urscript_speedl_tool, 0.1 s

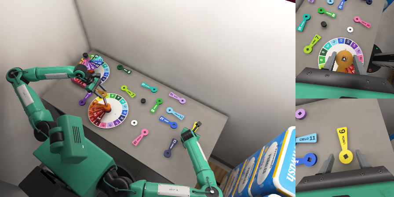R 290 1314 558, 29 84 47, 85 0 -53, 64. L -300 1140 766, 51 84 -19, -36 0 -93, 48. Base. Camera 1371, 0 84 54, 100 1 0

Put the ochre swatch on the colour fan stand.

speedl(in_tool([0.000, 0.000, 0.000, 0.00, 0.00, 0.00]), a=5) # right
rq_move(107) # right
speedl(in_tool([0.000, 0.000, 0.000, 0.00, 0.00, 0.00]), a=5) # left
rq_move(157) # left
set_base([0.000, 0.000, 0.00])
